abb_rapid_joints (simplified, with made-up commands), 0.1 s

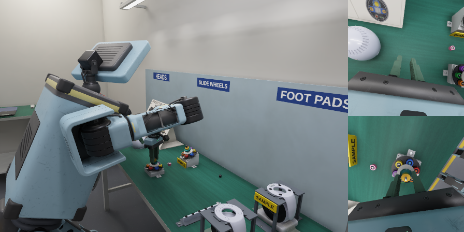R joints 127 10 -110 106 -85 70 156, 405 10 80, 0 0 -100, -89 -46 0, 31. L joints 80 63 -64 136 -131 81 60, 452 247 94, 49 -8 -87, -16 -99 0, 23. Torso joints 409. Base. Camera -129 -927 578, 56 79 -24, 82 -57 1
T_ROB_R: MoveAbsJ [127.1,9.7,-110.0,106.0,-84.5,69.9,155.9], v10, fine, tool0;
T_ROB_R: g_MoveTo 31.0;
T_ROB_L: MoveAbsJ [79.9,63.5,-63.5,136.4,-131.4,80.7,59.6], v10, fine, tool0;
T_ROB_L: g_MoveTo 22.8;
Set_torso [408.6];
Set_base [0.0,0.0,0.0];

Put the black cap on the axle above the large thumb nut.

T_ROB_R: MoveAbsJ [126.3,10.0,-109.3,106.0,-85.2,70.7,130.9], v40, fine, tool0;
